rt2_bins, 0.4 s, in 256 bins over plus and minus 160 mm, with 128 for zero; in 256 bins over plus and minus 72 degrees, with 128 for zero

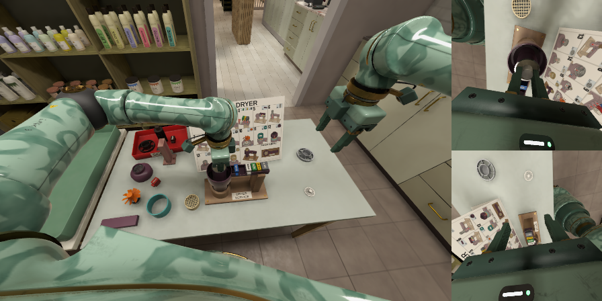R 461 -203 334, -1 1 -100, -95 -32 0, 70. L 387 91 210, 1 0 -100, 95 32 0, 20. Base. Head 12 52. Camera 122 16 640, 60 13 -79, 21 -98 0

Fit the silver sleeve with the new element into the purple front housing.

0 128 128 128 128 128 128 92 128 128 114 128 128 128 254 128 128 128 128 128
